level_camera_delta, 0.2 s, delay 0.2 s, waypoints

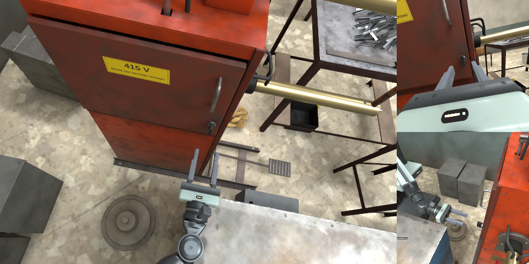R 103 719 230, 18 -1 98, 98 -3 -18, 50. Camera 1521, 10 92 39, 99 -11 0

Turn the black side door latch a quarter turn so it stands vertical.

R498500490500500500500
